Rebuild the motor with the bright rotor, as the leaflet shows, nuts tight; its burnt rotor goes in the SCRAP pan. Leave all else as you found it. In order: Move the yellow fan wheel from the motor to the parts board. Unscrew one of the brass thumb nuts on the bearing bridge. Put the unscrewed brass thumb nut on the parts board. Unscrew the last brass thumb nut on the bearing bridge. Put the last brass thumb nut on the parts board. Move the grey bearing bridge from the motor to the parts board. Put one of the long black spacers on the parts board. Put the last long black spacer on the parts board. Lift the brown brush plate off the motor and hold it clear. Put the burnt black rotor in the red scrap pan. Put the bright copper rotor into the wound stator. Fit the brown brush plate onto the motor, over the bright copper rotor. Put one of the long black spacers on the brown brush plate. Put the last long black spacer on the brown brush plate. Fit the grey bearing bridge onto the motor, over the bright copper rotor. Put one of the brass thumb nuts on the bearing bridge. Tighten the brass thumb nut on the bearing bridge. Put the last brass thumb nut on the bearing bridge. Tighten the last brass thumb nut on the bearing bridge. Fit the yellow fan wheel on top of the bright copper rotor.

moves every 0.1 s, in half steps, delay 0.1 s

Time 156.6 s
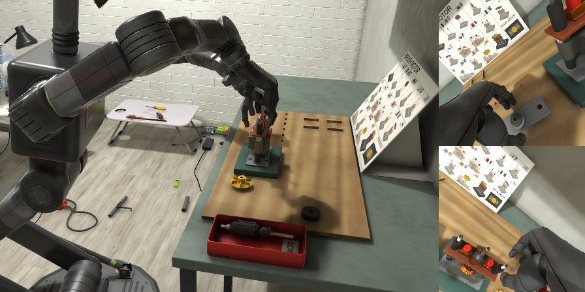C526 R528601511502600499598498480015t515525625i515569625m506543574r490540566l479539559e467545445 L533639572503600500402503517050t515486624i523420626m506421625r490459566l478461559e460595640

R464482418 L497508498t500495500i500506499m500505500
R460514405 Li500505500
R460536403499500502500 Lt500496500i500504500m500505500
R462540406 Lt500496500i500504500m500505500
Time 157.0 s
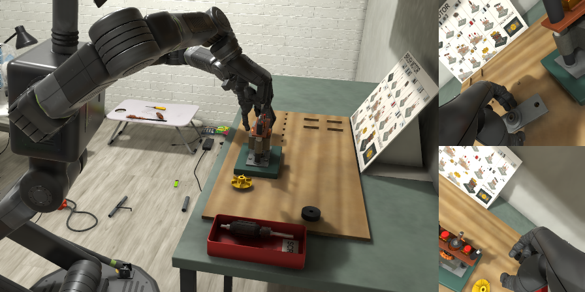C526 R522597496502600499598498480017t515524625i515570625m506543574r490540566l479539559e459544431 L533642572503600500402503517042t515482624i523425625m506425625r490459566l478461559e459596640

R461542408501500503500 L500498500t500496500i500505500m500505500
R460542405e445538417 Lt500496500i500504500m500505500
R459542404 Lt500501500i500504500m500499500
R459540407 Lt500495499i500502499m500502499
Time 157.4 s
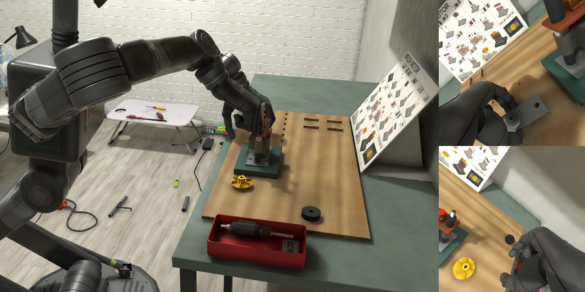C526 R512607474501600500598499480017t515524625i515570625m506543574r490540566l479539559e445554408 L533642572503600500402503517035t515480624i524430625m506430626r490459566l478461559e459596640

R462540414 Lt501485497i499505499m500506498r500500498l500500498
R466536421 Lt502477495i499509498m499510497r500500497l501500497
R474528442 Lt502477494m499511496
R484516463499502502500 Lt502477494i499512497m499512496r500500497l501499497
